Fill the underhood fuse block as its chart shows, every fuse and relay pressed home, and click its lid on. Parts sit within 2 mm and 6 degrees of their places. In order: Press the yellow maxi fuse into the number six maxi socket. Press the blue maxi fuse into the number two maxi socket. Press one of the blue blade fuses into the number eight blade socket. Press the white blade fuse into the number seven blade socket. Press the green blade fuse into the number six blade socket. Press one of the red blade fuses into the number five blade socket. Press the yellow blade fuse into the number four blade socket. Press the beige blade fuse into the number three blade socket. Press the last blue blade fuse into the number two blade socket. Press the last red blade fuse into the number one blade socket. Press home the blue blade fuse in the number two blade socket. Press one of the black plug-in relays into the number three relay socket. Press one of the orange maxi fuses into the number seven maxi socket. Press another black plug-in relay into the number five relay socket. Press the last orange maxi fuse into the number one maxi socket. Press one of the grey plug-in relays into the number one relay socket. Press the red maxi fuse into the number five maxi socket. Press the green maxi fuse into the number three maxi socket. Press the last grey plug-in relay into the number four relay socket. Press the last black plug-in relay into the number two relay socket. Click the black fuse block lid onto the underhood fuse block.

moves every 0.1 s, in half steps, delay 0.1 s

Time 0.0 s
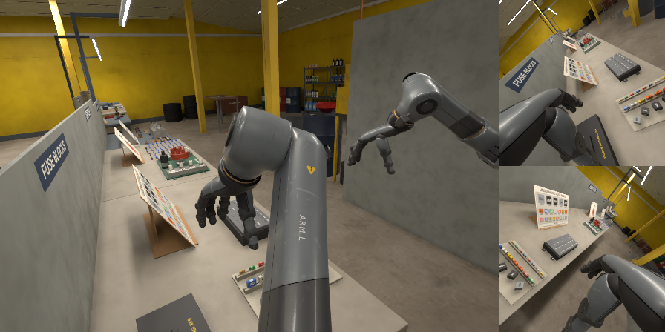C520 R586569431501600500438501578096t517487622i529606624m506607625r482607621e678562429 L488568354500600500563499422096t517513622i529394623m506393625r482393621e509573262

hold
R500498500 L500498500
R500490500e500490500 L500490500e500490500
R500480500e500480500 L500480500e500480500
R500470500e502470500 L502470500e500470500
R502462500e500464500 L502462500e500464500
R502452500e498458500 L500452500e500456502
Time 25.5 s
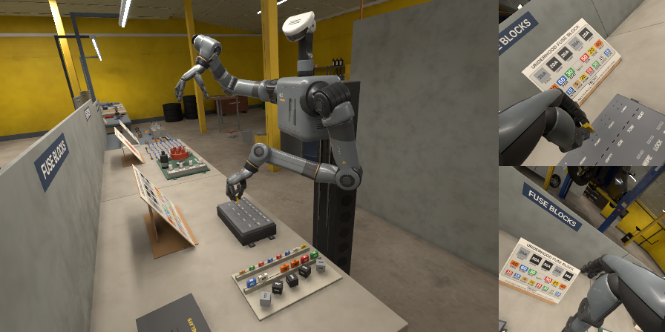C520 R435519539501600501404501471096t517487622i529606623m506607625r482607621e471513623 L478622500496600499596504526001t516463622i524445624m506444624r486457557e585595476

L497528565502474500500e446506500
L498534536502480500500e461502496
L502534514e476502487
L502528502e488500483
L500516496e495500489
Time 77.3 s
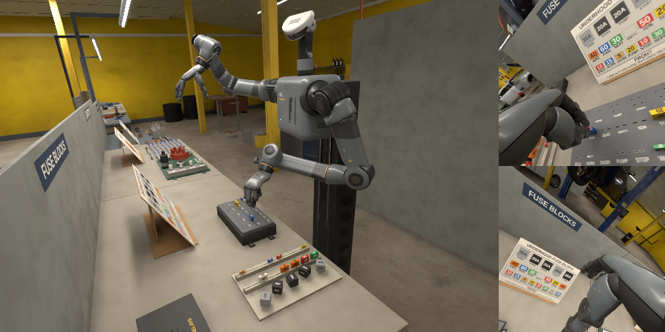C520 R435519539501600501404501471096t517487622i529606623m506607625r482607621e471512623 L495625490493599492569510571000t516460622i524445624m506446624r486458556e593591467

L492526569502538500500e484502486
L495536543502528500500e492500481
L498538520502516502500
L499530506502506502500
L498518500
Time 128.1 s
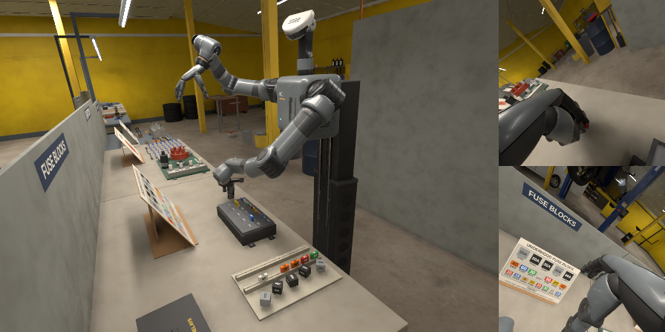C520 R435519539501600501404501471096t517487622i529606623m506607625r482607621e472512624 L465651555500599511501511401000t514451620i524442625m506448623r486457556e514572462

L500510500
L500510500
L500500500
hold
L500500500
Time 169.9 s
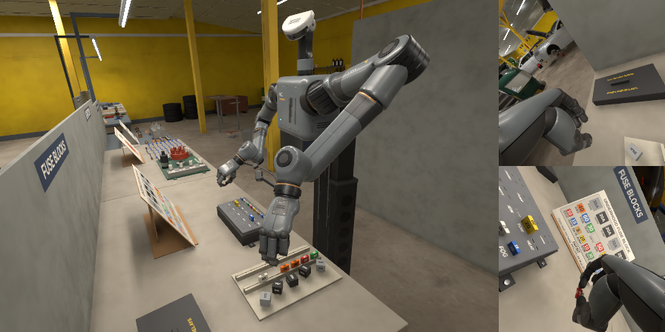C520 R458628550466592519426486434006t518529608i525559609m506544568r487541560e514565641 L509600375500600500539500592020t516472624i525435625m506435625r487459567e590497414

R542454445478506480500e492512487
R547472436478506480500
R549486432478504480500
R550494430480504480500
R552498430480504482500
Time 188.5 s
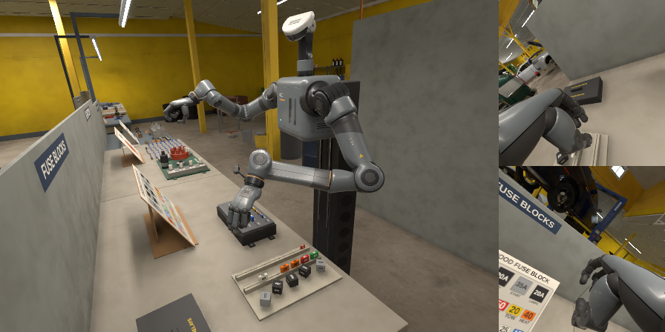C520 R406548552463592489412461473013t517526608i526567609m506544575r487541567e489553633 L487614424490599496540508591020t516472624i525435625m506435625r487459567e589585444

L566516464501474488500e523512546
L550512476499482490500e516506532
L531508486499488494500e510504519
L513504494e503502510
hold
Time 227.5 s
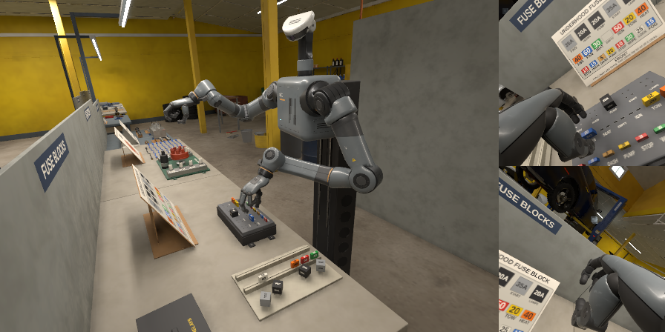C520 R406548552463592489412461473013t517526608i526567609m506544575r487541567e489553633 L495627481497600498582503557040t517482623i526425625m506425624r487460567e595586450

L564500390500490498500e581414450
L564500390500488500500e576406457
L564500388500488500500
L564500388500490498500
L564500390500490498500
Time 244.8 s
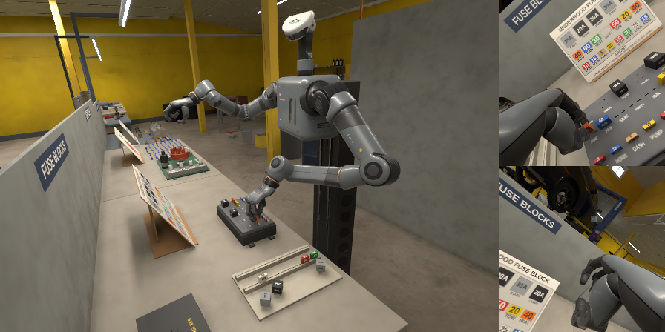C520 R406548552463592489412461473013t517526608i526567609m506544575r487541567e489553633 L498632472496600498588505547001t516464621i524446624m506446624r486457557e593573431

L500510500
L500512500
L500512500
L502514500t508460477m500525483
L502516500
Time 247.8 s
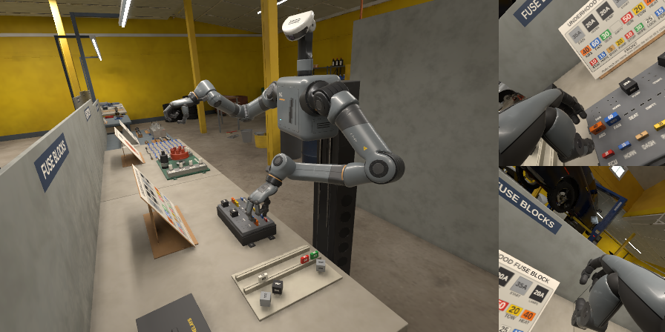C520 R406548553463592489412461473013t517526608i526567609m506544575r487541567e489553633 L502629468497600498583504556039t517482623i526426624m506426625r487460564e597571431

L566494430502448498500e555470510
L570498428502446498500e556468514
L568500428502446498500e552468516
L568502426502446498500e551468520
L572502423500450498500e550462518
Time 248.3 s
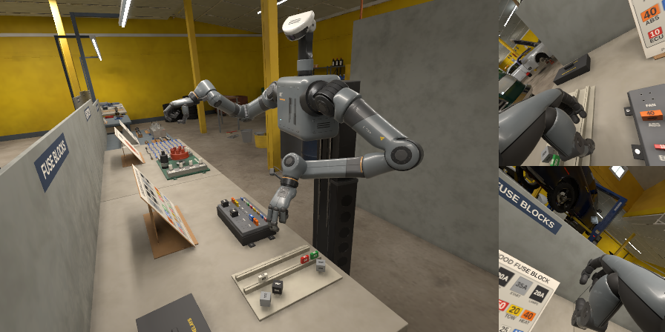C520 R406548552463592489412461473013t517526608i526567609m506544575r487541567e489553633 L520628449499600500547501588040t517481623i526425624m506425625r487460566e611562434

L577500421500460498500e553440510
L581502414500474498500
L584508410
L581516414e543406509
L563530434e523442507
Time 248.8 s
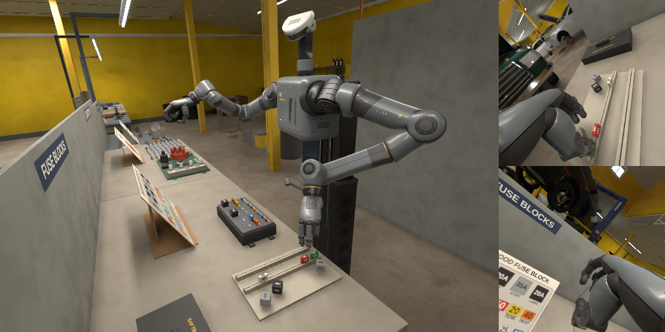C520 R406548552463592489412461473013t517526608i526567609m506544575r487541567e489553633 L541629427500600501523499597040t517481624i526425624m506425625r487460566e626544437

L541542455e509484507
L520546478e501514506
L505540493e496526504
L500522500e496518502
Le498506500
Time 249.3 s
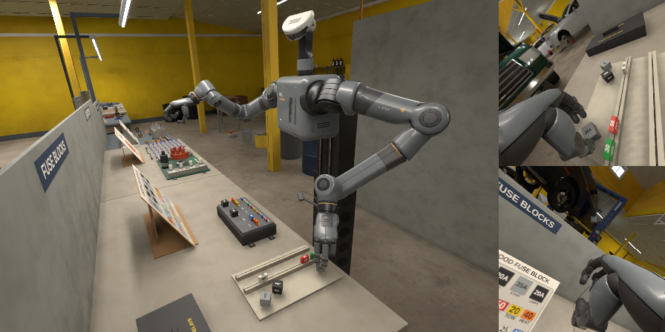C520 R406548552463592489412461473013t517526608i526567609m506544575r487541567e489553634 L549639418500600500524500597040t517481624i526425624m506425625r487460566e628539438

hold
hold
L500512498
L500524496
L500526496
L500520500
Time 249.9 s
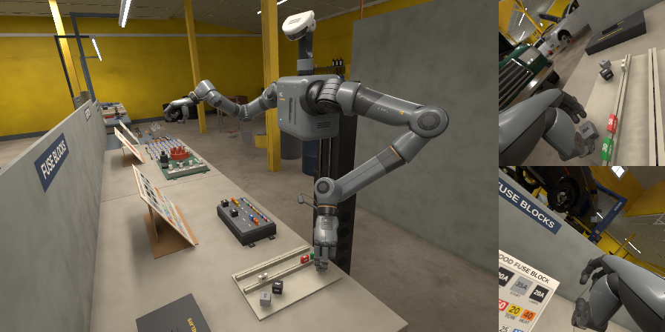C520 R406548553463592489412461473013t517526608i526567609m506544575r487541567e489553634 L549642418500600500523500597040t517481624i526425624m506425625r487460566e628541439

L500512500
hold
hold
hold
L500502500t500495500i500504500m500505500
hold
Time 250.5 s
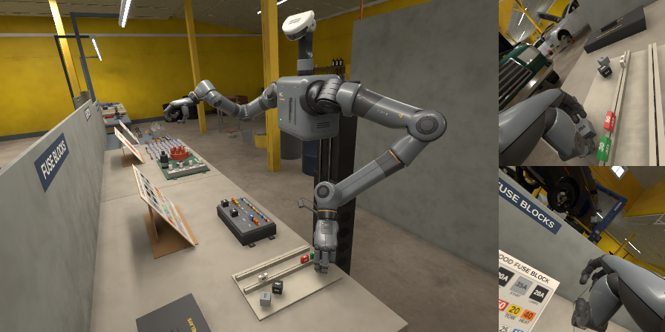C520 R406548552463592489412461473013t517526608i526567609m506544575r487541567e489553634 L549645418500600500523500597039t517481624i526425624m506425625r487460566e627544439

L500502500t500495500i500504500m500505500
Lt500496500i500504500m500505500
Lt500496500i500504500m500505500
Lt500496500i500504500m500505500
Lt500501500i500504500m500501500
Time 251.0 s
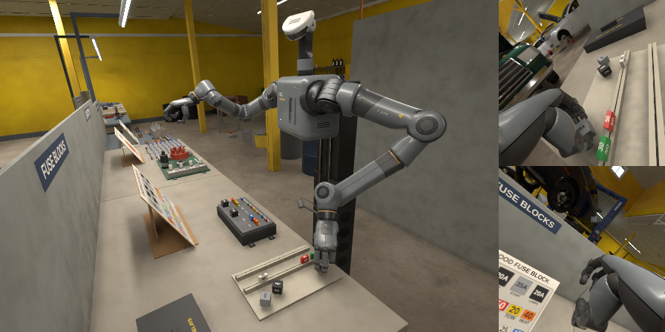C520 R406548552463592489412461473013t517526608i526567609m506544575r487541567e489553634 L549645418500600500524500597026t517475624i525432624m506433625r487460566e627544439

Lt500499500i500499500m500501500
Lt501481494i499508498m500509496r500500499
L500498502t504462485i499516495m500518492r500500497
L500486500t506452474i498525490m500525487e501486494
L500470500t507454475r500500497e503476492
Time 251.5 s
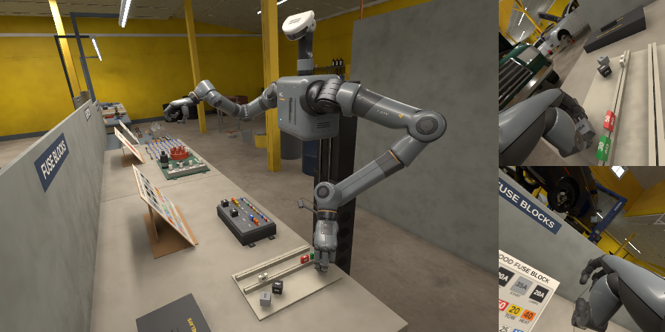C520 R406548552463592489412461473013t517526608i526567609m506544575r487541567e489553634 L549644418500600500523500597021t517472623i525433624m506434624r487460565e627544439

L500454502i498525490m500526487r500500497e507464493
L494438503r500500497e507458493
L474422505r500500497e500460486
L447418510e487482475
L411440518500500500500r500499497e459530458
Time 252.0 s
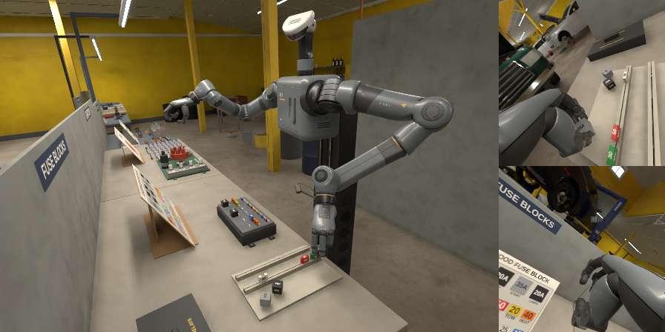C520 R406548552463592489412461473013t517526608i526567609m506544575r487541567e489553633 L547631418500600500523500597021t516471623i525433624m506434625r487460561e628535437

L386470523500502500500e425574446
L374490528500512500500e409584446
L375496534500524500500r500499499
L378498544500536500500
L384496556500544500500
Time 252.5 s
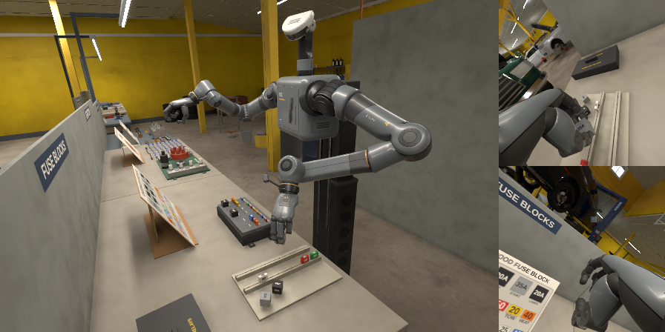C520 R406548552463592489412461473013t517526608i526567609m506544575r487541567e489553634 L514623426500600500535500594021t516471623i525433624m506434625r487458557e610551425

L394496573500546502500r500499499
L403498588500546502500e419550495
L425500603502546502500e428544502
L447500613502544502500e441540509
L473504612502542502500
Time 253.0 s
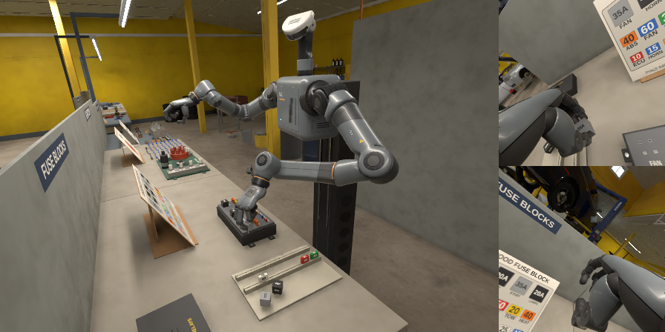C520 R406548552463592489412461473013t517526608i526567609m506544575r487541567e489553634 L489623449501600499570500571021t516471623i525433624m506434625r486457556e587565422

L490512602502538502500
L498526573502530500500
L501536542502520500500
L500536516502510502500
L500530504502504502500
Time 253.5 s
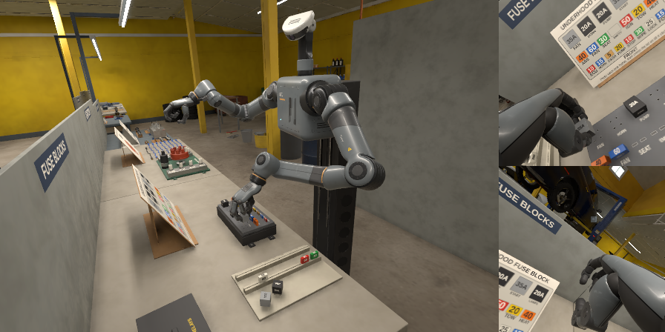C520 R406548553463592489412461473013t517526608i526567609m506544575r487541567e489553633 L487627468500600499586500550021t516471623i525433624m506434625r486457556e580573426

L502518500
hold
hold
hold
hold
L500500502500504500500t509455475i498526490
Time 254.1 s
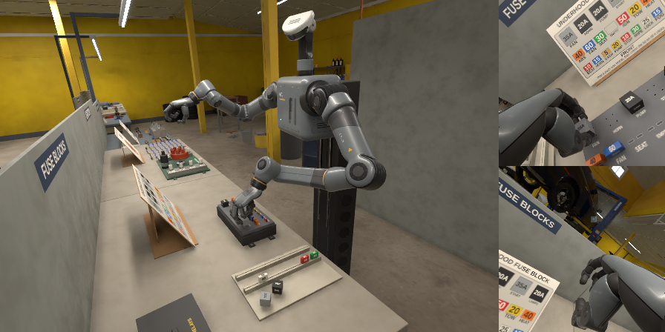C520 R406548553463592489412461473013t517526608i526567609m506544575r487541567e489553633 L487632469500600500587500549021t516471623i525433624m506434625r486457556e581573426

L500502502500506500500e495492493
L498506502
L498510500
L500510500
L500510500
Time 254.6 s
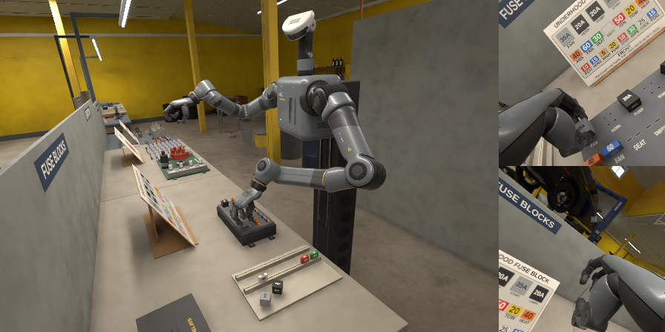C520 R406548552463592489412461473013t517526608i526567609m506544575r487541567e489553633 L486633469500600500589500546021t517471623i525434624m506434624r486457556e580572426

L500516500500500500500
L502520498
L502522498
L500522500
L500524500
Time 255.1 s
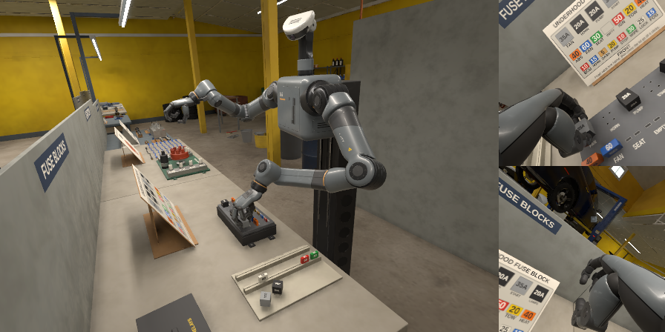C520 R406548553463592489412461473013t517526608i526567609m506544575r487541567e489553634 L486634469499600500589501546021t517471623i525434624m506434624r486457556e580573426

L502528498t507454474i498524490
L502532498
L502534498
L502532500
L498502498500500500500
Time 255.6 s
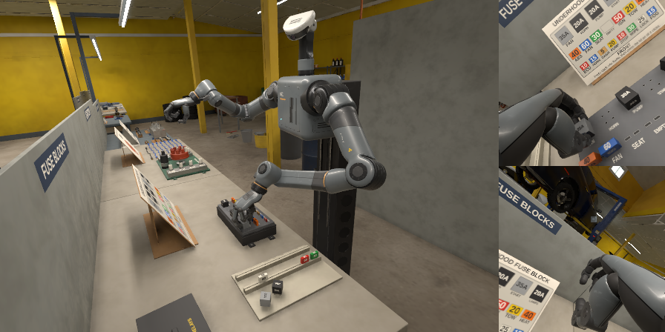C520 R407548553463592489412461473013t517526608i526567609m506544575r487541567e489553633 L486636469498600500589502546020t515472623i525435624m506435624r486457556e580573427

L500502498500500498500
L498504498
hold
hold
hold
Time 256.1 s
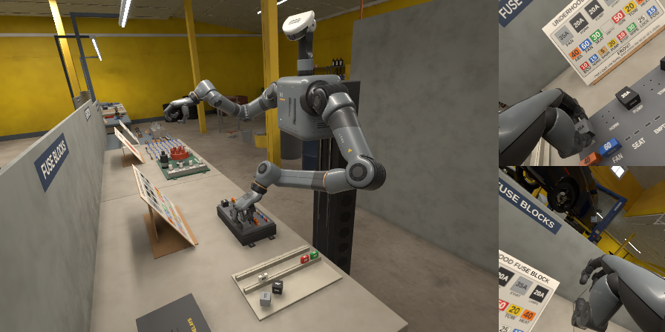C520 R406548553463592489412461473013t517526608i526567609m506544575r487541567e489553633 L486636469499600500589501546021t515472623i525434624m506435624r486457556e581574427

L500502500502500498500t506461482i498519493m500520491
Lt502484495i499507498m500508497
L500500500t500501500i500499500m500500501
Lt500501500m500499500
L502492500t500501500i500498500m500498500
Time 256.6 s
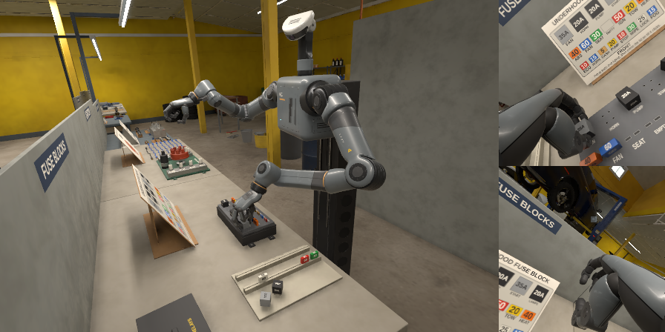C520 R406548552463592489412461473013t517526608i526567609m506544575r487541567e489553634 L486636469500600501589500546024t516474623i525433624m506433625r486457556e581573427

L502484500t500501500i500498500m500498499
L506476497t500505500i500495500m500496499r500500501
L511472491500496500500t501508500i501492500m500493499r500501505
L526474477498482500500t501506500i501494500m500495500
L540478465498466500500t501502500i500498500r500501505
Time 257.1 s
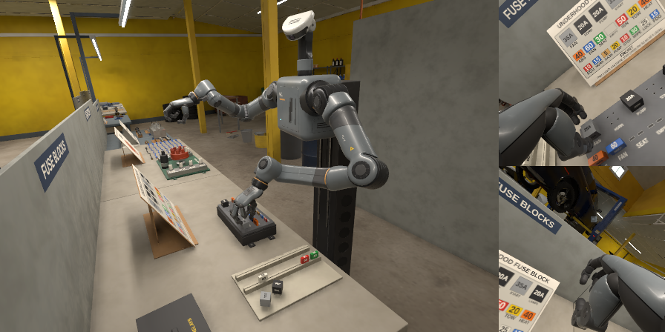C520 R406548553463592489412461473013t517526608i526567609m506544575r487541567e489553634 L488630467500600500587500549037t516480623i526426624m506427624r487458559e582572425

L553486456500454500500i500501500r500501505e543490507
L559494451498450502500r500501505e546490511
L562498447498448500500e548492515
L562500447498446500500e546496519
L560500447498446500500e545496521
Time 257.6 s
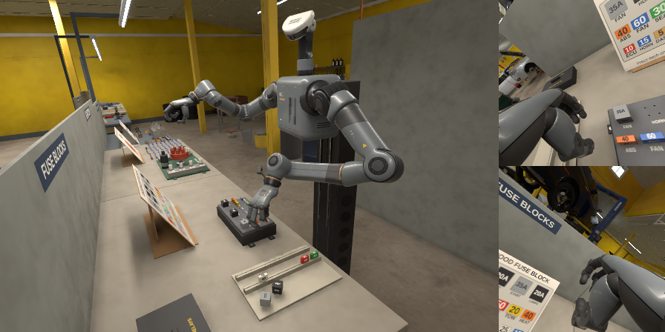C520 R406548552463592489412461473013t517526608i526567609m506544575r487541567e489553634 L503627455499600499558501581038t516481623i526426624m506426624r487459566e594569428

L560500447498448500500e543494521
L562502447498448500500e541494523
L562502447498446498500e537498526
L560502447498446498500e533500528
L560502447496446498500e535500528
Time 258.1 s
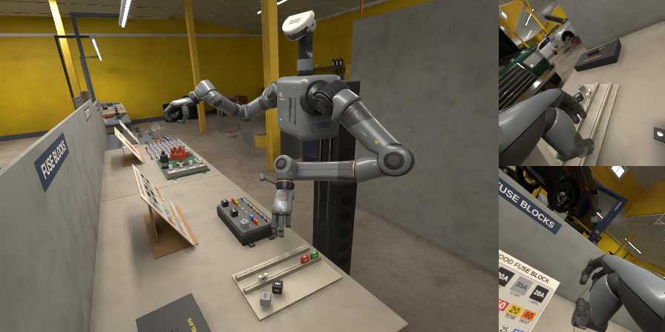C520 R406548552463592489412461473013t517526608i526567609m506544575r487541567e489553633 L520627440499600498513502599038t516481623i526426624m506426624r487459566e606567433

L560508447496446498500e531502529
L559514449498448498500
L551526454498450500500
L542538463498454498500
L524542479498466498500
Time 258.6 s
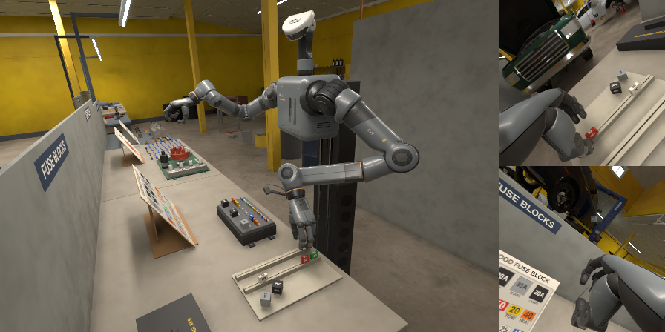C520 R406548552463592489412461473013t517526608i526567609m506544575r487541567e489553633 L535632427501600496466504594038t517481623i526426624m506426624r487459566e613568442

L507540493498480500500
L500524500500490500500e488512503
hold
L500500500
hold
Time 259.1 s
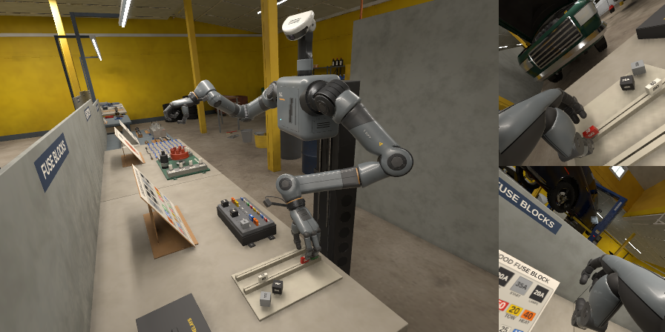C520 R406548552463592489412461473013t517526608i526567609m506544575r487541567e489553633 L537638426502600496453505588038t517481623i526426624m506426624r487459566e612572446

hold
hold
L500512498t500495500i500505500m500505500
L502526496t500491500i499509500
L502528496i500504500
L500520498t500498500i500504500m500505500
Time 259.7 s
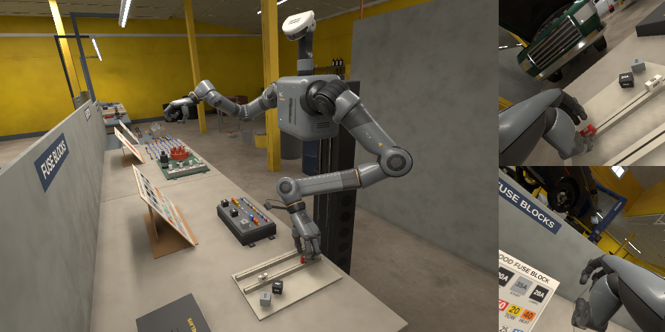C520 R406548553463592489412461473013t517526608i526567609m506544575r487541567e489553633 L537642425502600496453505588027t517475623i525432624m506430624r487459566e611573446

L500510500t500498500i500503500
Li500501500m500501500
Lt502482495i499508498m500508497r500500498
Lt500499500i500501500m500502500r500500501
Lt501490497i500506499m500506498r500500499
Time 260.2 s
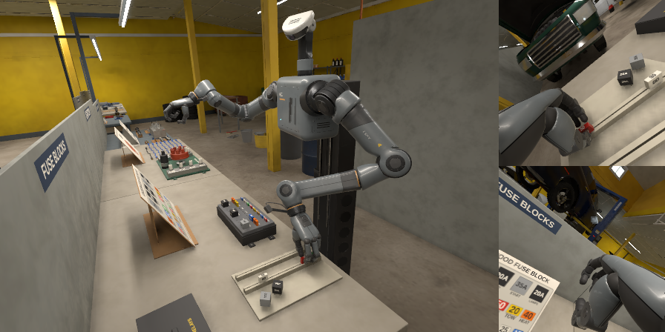C520 R406548553463592489412461473013t517526608i526567609m506544575r487541567e489553633 L537644425502600496453505588011t517465621i525437623m506436623r487459565e611574447

L500504498t499505503i500500502m500500502r500500501
Lt500502502i500502501m500503501
L500504500t500508503i500502501
Lt500505501i499506500m500504501
Lm500505500
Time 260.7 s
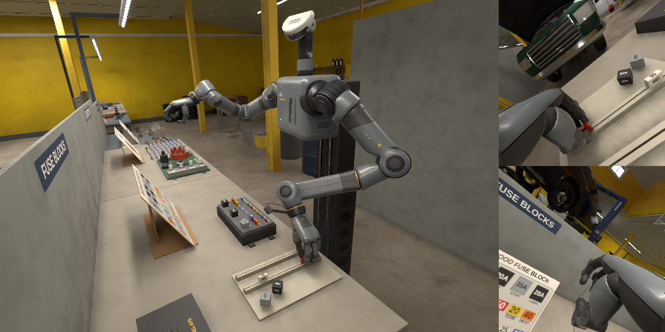C520 R406548552463592489412461473013t517526608i526567609m506544575r487541567e489553633 L537644425502600496453505588012t517468624i525439625m506439624r487459566e611574447

Li499506500m500505500
Li499506500m500506500
Lt500493499i500504499m500503499
Lt502475492i499512494m500510494r500500498
L500500502t505460481i498520489m500517489r500500497
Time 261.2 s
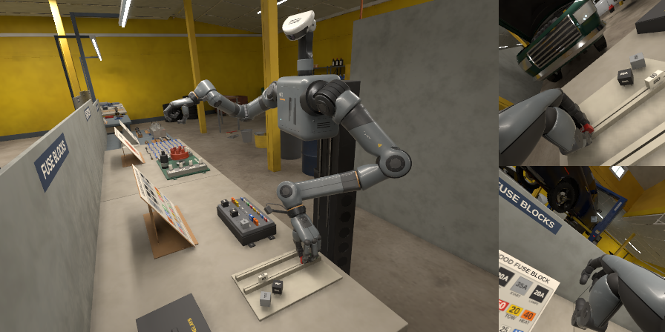C520 R406548552463592489412461473013t517526608i526567609m506544575r487541567e489553633 L537644424502600496453505588009t517470624i524445626m506445625r487459566e611574447

Lt507455472i498525485m500522485
L500496500t508457473i498525486r500500497
L500486500t508457473i498527485m500523485r500500497
L500472500i498527486
L500456502500506500500r500500497
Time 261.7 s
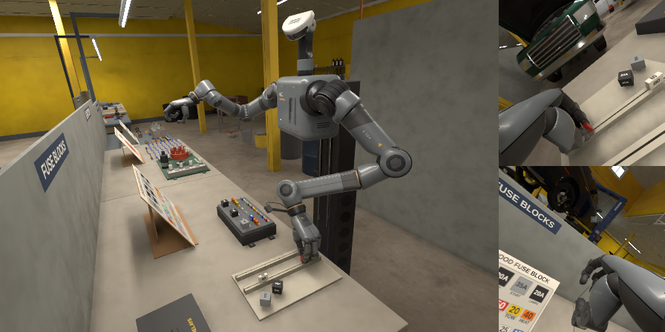C520 R406548552463592489412461473013t517526608i526567609m506544575r487541567e489553633 L537642425502600496453505588001t516464622i524446625m506446624r487459562e611573447

L499444506500512500500e514476482
L488428519498526500500e513468472
L476420537498538498500t508458474i498528485r500499498e507468469
L455440564500546498500e485490472
L437468586500550500500e470530501
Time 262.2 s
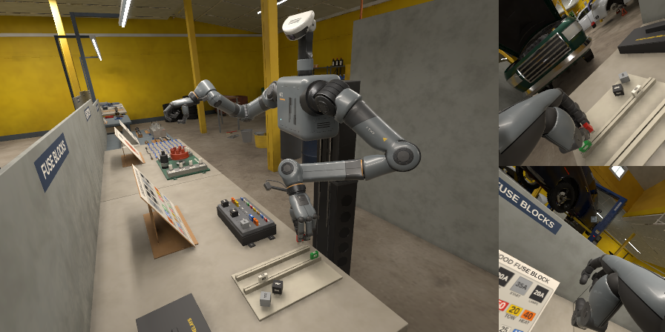C520 R406548552463592489412461473013t517526608i526567609m506544575r487541567e489553634 L535627429501600495470505595001t516464622i524445625m506446624r487459559e614567442

L431488599500550500500r500499498e469560542
L429496603502550500500e470570570
L427500605502550500500e471564582
L427502605500552502500e469556582
L427502603500552502500e458544551
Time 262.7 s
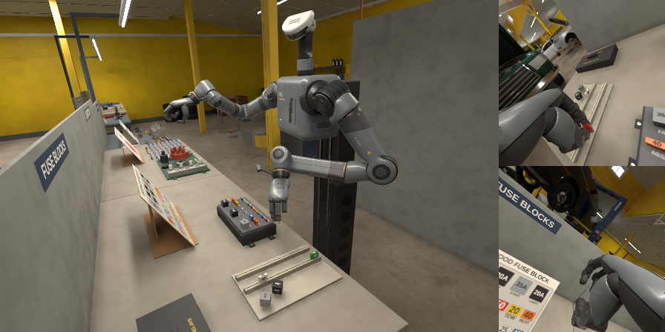C520 R406548553463592489412461473013t517526608i526567609m506544575r487541567e489553633 L514622457500600495521505598001t516464622i524446625m506446624r486458556e606580452

L427502603502552500500e444534517
L425502603502552500500e432528502
L427502603502550502500e428528502
L427502603502550502500e426526504
L429502601502550500500e424522509
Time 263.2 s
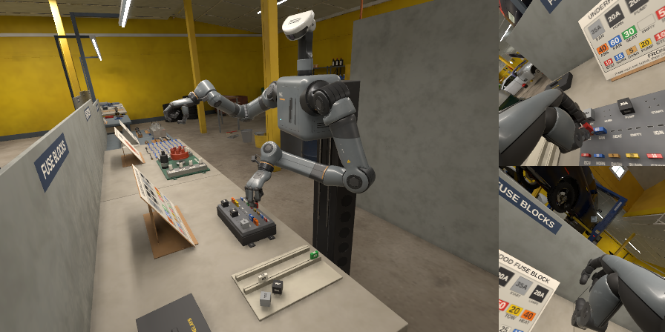C520 R406548552463592489412461473013t517526608i526567609m506544575r487541567e489553634 L495622484497600496563505577001t516464622i524446625m506446624r486458556e590590459

L436508592502548500500e430514508
L446518577502540502500e444510504
L464530552502530502500
L479536531502522500500
L491534513502514500500
